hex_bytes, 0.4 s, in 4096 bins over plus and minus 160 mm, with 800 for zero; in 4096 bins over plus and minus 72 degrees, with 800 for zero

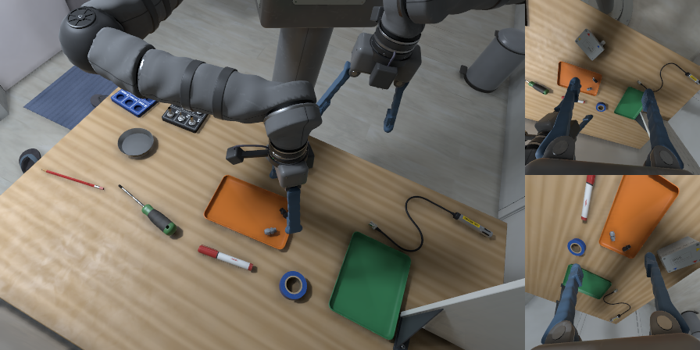R 107 593 294, 13 99 -9, -20 12 97, 124. L 229 456 417, 0 100 0, 98 0 -21, 124. Camera 1517, 9 86 51, 100 -10 0

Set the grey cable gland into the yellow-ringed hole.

8AB8377AC7E786E7E2000800800800800800800000
